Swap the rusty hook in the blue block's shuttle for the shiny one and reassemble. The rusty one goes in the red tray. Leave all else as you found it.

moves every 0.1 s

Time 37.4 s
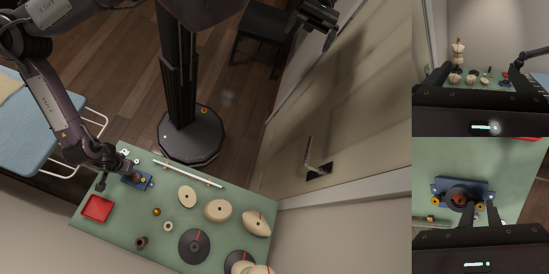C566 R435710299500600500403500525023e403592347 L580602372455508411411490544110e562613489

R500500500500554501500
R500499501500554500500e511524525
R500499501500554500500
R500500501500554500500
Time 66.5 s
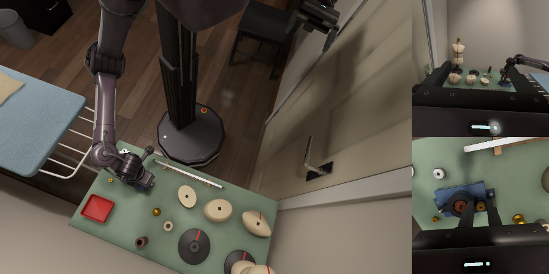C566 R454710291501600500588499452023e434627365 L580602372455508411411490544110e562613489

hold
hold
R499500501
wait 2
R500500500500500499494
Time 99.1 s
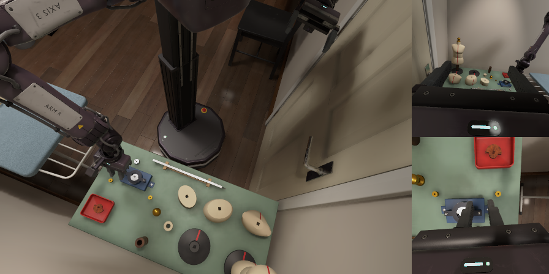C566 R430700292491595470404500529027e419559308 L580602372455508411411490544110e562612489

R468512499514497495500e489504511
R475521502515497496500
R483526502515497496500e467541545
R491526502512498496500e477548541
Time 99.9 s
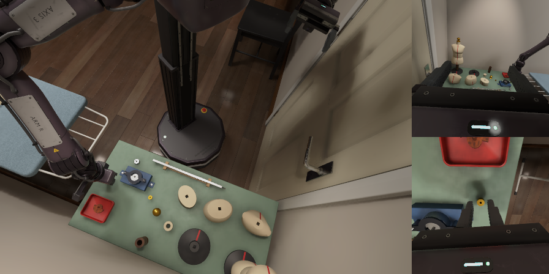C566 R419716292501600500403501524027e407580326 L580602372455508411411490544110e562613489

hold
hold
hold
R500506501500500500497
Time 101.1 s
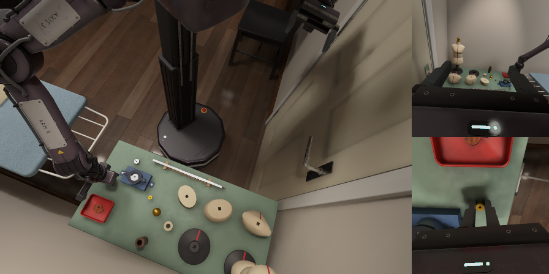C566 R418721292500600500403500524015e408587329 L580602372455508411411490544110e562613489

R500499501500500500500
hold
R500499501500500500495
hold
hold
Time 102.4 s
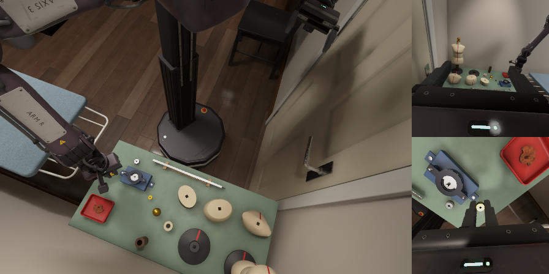C566 R428702296500600500417500445014e414560312 L580602372455508411411490544110e562613489

R525499510500471500500
R520504508500477500500
R511508505500487500500
R503509502500495500500
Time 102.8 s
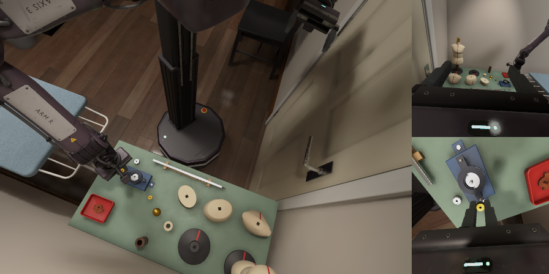C566 R435705299500600500436500423014e411565316 L580602372455508411411490544110e562613489

R501506501
hold
hold
hold
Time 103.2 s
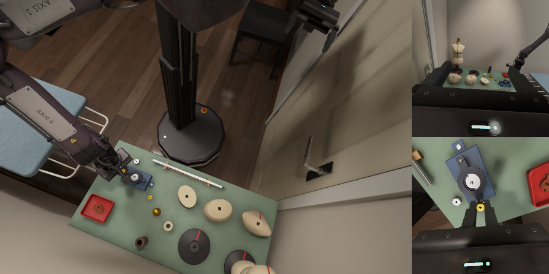C566 R435706298500600500436500423014e410568318 L580602372455508411411490544110e562613489

R500499501
R500501501
R500503500e495509509
R500504500e495511510
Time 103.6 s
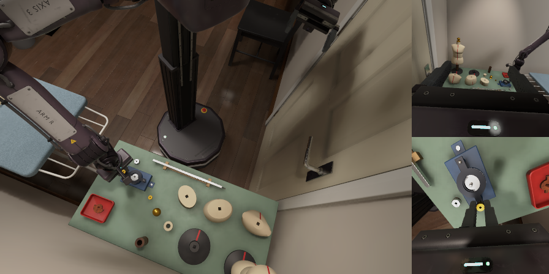C566 R435707298500600500436500423014e409570320 L580602372455508411411490544110e562613489

R499505502e497509507
R500504501
R500504501
hold
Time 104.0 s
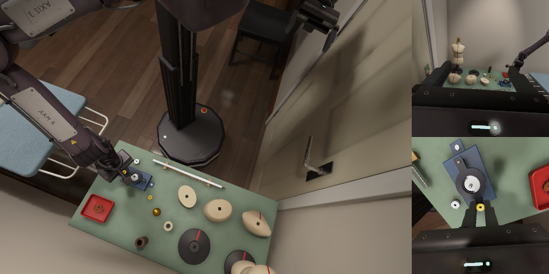C566 R435709298500600500436500423014e408573322 L580602372455508411411490544110e562613489

hold
hold
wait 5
R499500501500523500500
R499500501500546500500
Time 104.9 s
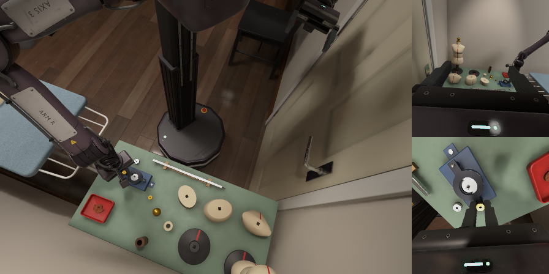C566 R435709298500600500420500440014e407574323 L580602372455508411411490544110e562613489

R499500501500554500500
R499500501500555500500e494511515
R500500501500555500500
R500500501500555500500
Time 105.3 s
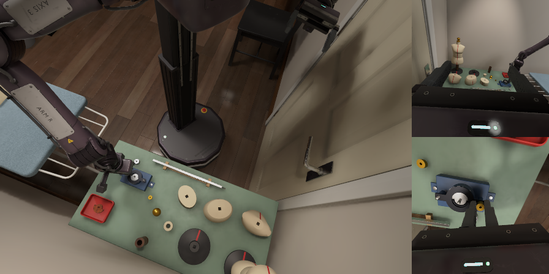C566 R435709298500600500402500520014e405577328 L580602372455508411411490544110e562613489

R500500501500555500500
R500500501500555500500
R500500501500554500500
R500500501500554500500e500524529
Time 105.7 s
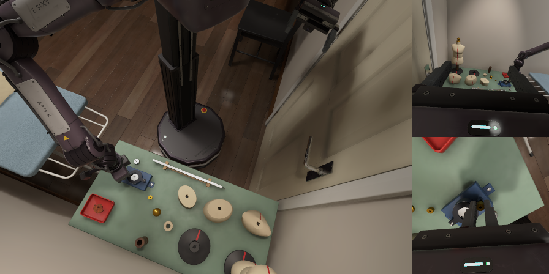C566 R435709298500600500449500586014e403585338 L580602372455508411411490544110e562613489

R500500501500555500500
R500500501499555500500
R500500500499554500500
R500500500500554500500
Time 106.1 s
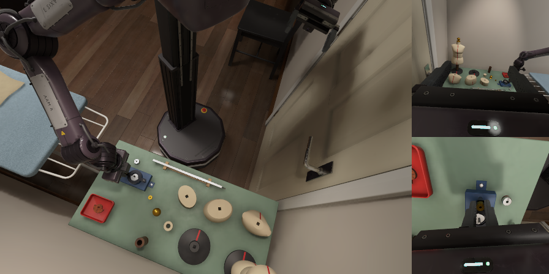C566 R435709298500600500530500596014e404595351 L580602372455508411411490544110e562612489

R500500500500554500500
R500500500500554500500
R500500500500555500500
R500500500499555500500
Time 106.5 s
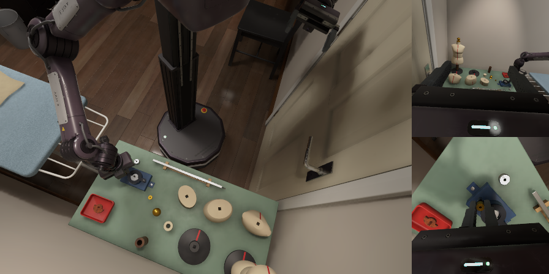C566 R435709298500600500591500542014e409606361 L580602372455508411411490544110e562612489

R500500499499554500500
R500500499500554500500
R499500499500554500500
R499500499499554500500
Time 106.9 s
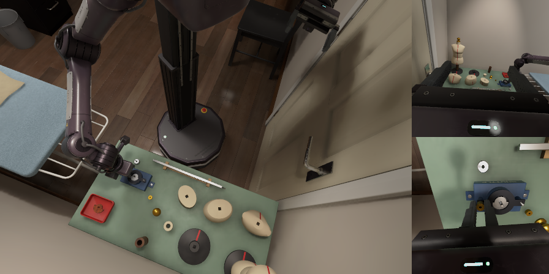C566 R435709299500600500592500461014e419616368 L580602372455507411411490544110e562612489

R499500499499555500500
R499500499499555500500
R499500499499554500500
R499500499499550500510
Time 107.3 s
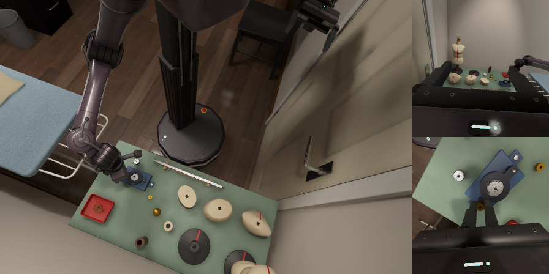C566 R435709298500600500534500406014e432624374 L580602372455507411411490544110e562612489

R499500500500532500509
R499500500500507500500
R499500500499478500500
R499499500499456500500
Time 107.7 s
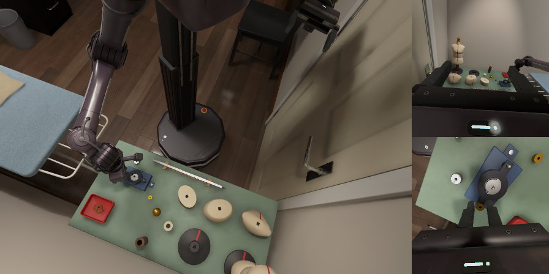C566 R435710298500600500539500408023e435626375 L580602372455507411411490544110e562612489

R499499500500447500500
R500499500500446500500
R500499500500446500500
R500499501500446500500
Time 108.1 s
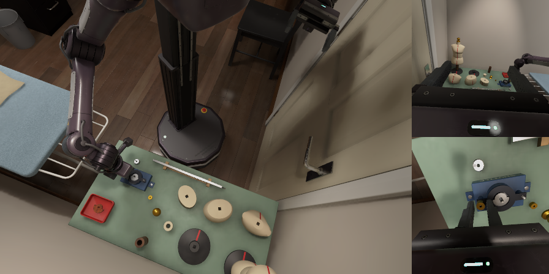C566 R435709298500600500594500467023e421617370 L580602372455507411411490544110e562612489

R501499501500446500500
R500499501500446500500
R500499501500446500500
R500500500500446500500
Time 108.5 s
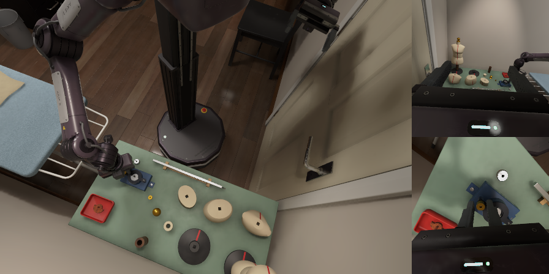C566 R435709298500600500588500548023e411608363 L580602372455507411411490544110e562612489

R500499500500446500500
R500499501500446500500
R500499501500446500500
R500499501500445500500
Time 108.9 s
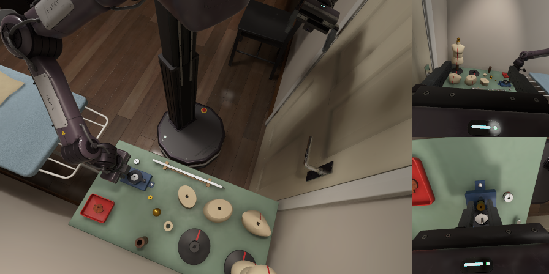C566 R435709298500600500523500597023e405597353 L580602372455508411411490544110e562612489

R500499501500446500500
R500499501500446500500
R500499501500446500500
R501499501500446500500
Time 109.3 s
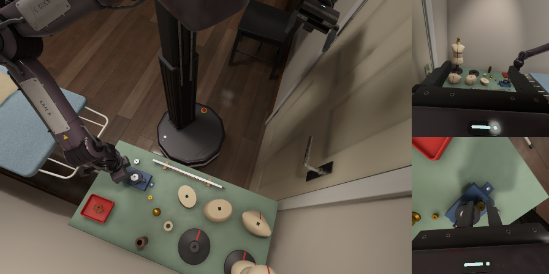C566 R435709298500600500444500583023e403587341 L580602372455508411411490544110e562612489

R501499501500446500500
R500499501500446500500
R500499501500446500500
R500499501500446500500
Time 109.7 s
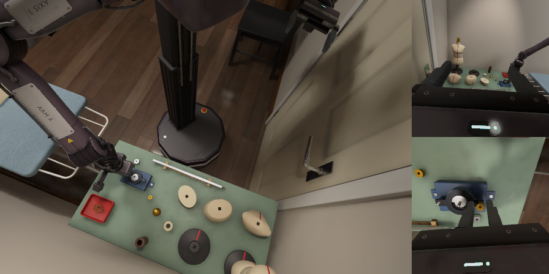C566 R435709298500600500401500514023e405579330 L580602372455508411411490544110e562612489

R500499501500446500500
R500499501500446499500
R500498501500446499500
R500498502500449500487
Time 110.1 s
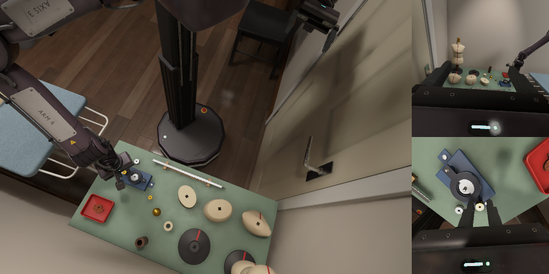C566 R435709298500600500423500436023e407574323 L580602372455508411411490544110e562612489

R500499502500468500500
hold
R500499500499499500500
R500499500
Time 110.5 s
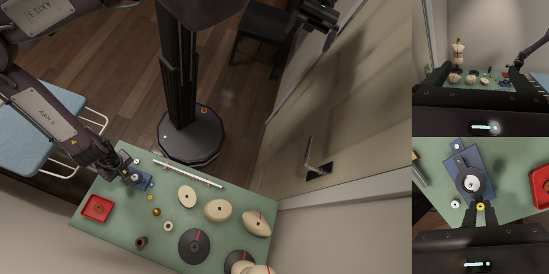C566 R435709298500600500436500423015e408573322 L580602372455508411411490544110e562612489

hold
R500499500500500500495
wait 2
R500499500500523500500
R500499500500547500500e496506508
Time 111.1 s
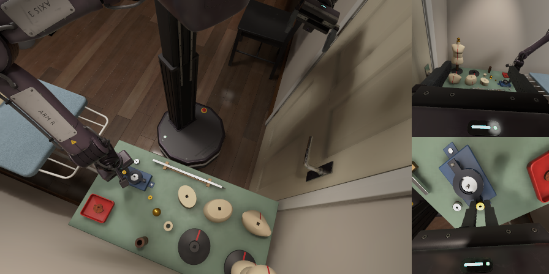C566 R435709298500600500420500440014e408573322 L580602372455508411411490544110e562612489

R500499500499554500500
R500499500499555500500
R500499500500555500500e494512517
R500499500500555500500
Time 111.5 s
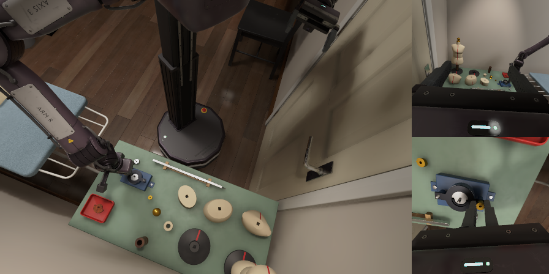C566 R435709298500600500402500519014e405577328 L580602372455508411411490544110e562612489

R500499500499555500500
R500499500499555501500
R499499500500555501500
R499499500500555500500
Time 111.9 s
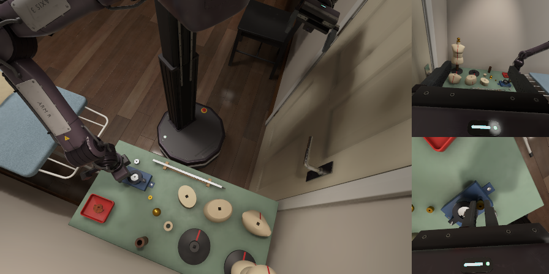C566 R435709298500600500448500586014e403584338 L580602372455508411411490544110e562612489

R499499500499555500500
R499499500499555500500
R499499500500555500500
R499499500500555500500
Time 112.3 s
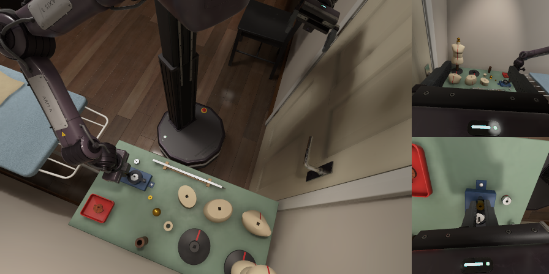C566 R435709298500600500529500596014e403594349 L580602372455508411411490544110e562612489

R499499500500555500500e511527526
R499499500500555500500
R499499500500555501500
R499499500500555501500
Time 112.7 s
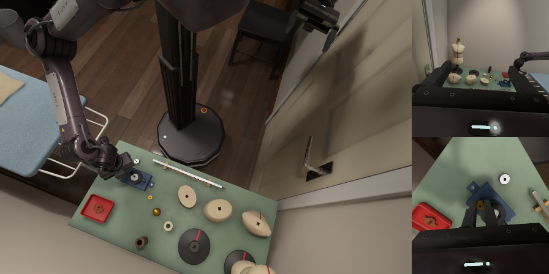C566 R435709298500600501591500542014e409605360 L580602372455508411411490544110e562613489

R499499500499555500500
R499499500499555500500
R499499500499554500500
R499499500500554500500
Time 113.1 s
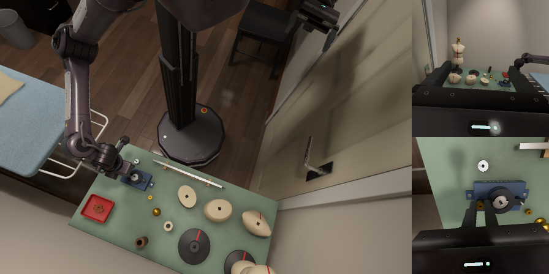C566 R435709298500600500592500462014e417615368 L580602372455508411411490544110e562613489

R500499500500555500500
R500499500499555500500
R500499500499554500500
R500499500499550500510
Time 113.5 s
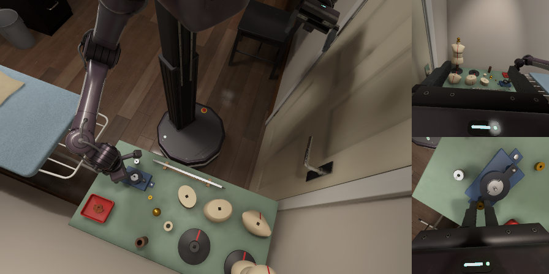C566 R435709298500600500534500406014e430624373 L580602372455508411411490544110e562613489

R500499500500532500509
R500499500500507500500
R500499500499478500500
R499499500499456500500
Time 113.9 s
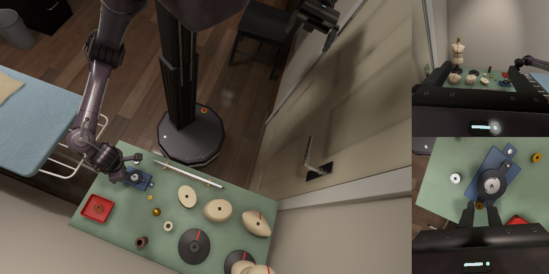C566 R435709298500600499539500408023e433625374 L580602372455507411411490544110e562613489

R499500501500447500500
R500500502501445500500
R500500502501446500500
R500500501500446500500
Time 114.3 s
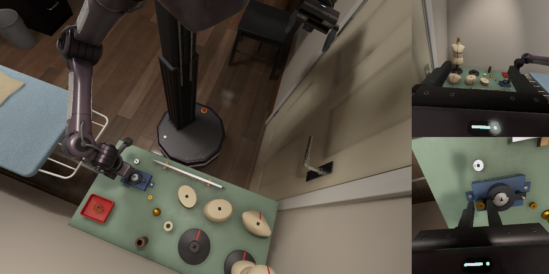C566 R435709298500600500594500467023e420617369 L580602372455507411411490544110e562613489

R500499501500446500500
R501499501500446500500
R500499501500446500500
R500499501500446500500
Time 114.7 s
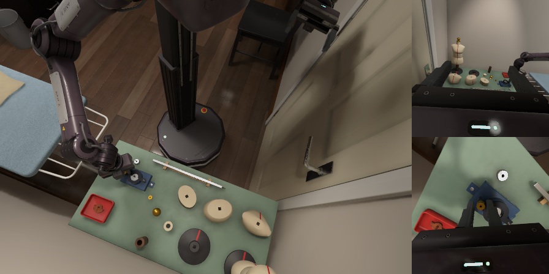C566 R435709298499600500588501548023e410607362 L580602372455507411411490544110e562613489

R500499501500446500500
R500499501500446500500
R500499501500446500500
R500499501500446500500
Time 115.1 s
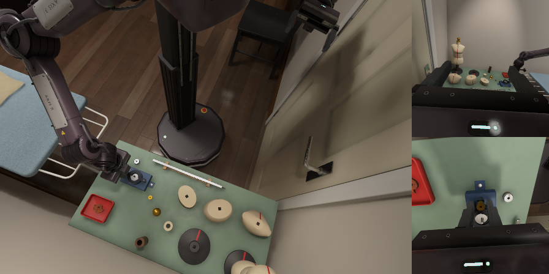C566 R435709298500600500524500597023e404596352 L580602372455508411411490544110e562613489

R500499501500446500500
R500499501500446500500
R501499501500446500500
R500499501500446500500
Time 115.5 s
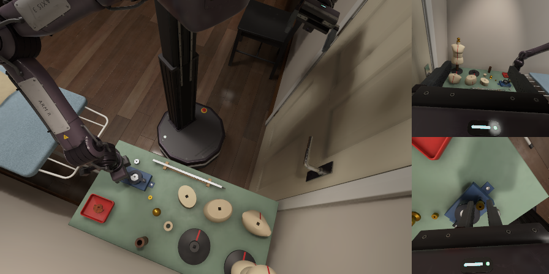C566 R435709298500600500444500583023e402586340 L580602372455508411411490544110e562613489

R500499500500446500500
R500499501500445500500
R501499501500446500500
R501499501500446500500
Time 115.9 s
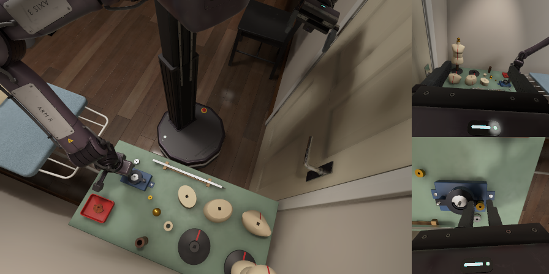C566 R435709298500600500401500514023e405578329 L580602372455508411411490544110e562613489

R500499501500446500500
R500499501500446500500
R500499501500446499500
R500499501500449499487
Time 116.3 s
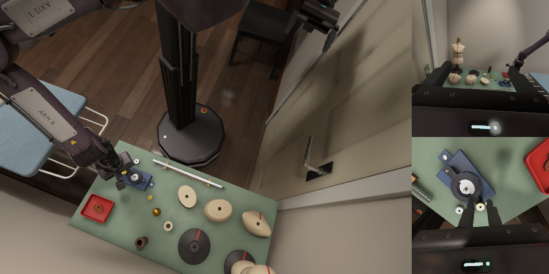C566 R435709298500600500423500436023e408574322 L580602372455508411411490544110e562613489

R499499501500468500500
hold
hold
R500500501499500500500
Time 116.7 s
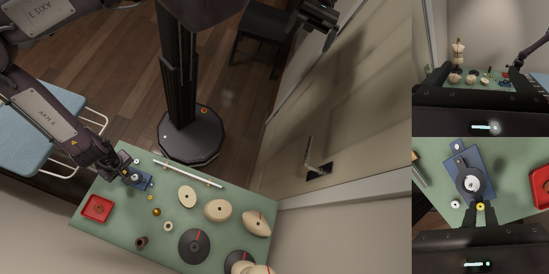C566 R435709298500600500436500423015e408573321 L580602372455508411411490544110e562613489

hold
hold
R500500501500500500495
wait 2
R500500501500524500500
R500500501500547500500e496507509
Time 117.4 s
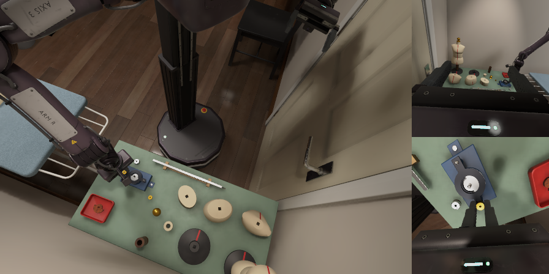C566 R435709298500600500426500433014e408573322 L580602372455508411411490544110e562613489

R500500501500554500500
R500500501500554500500
R500500500500555500500e494510515
R500499500500555500500
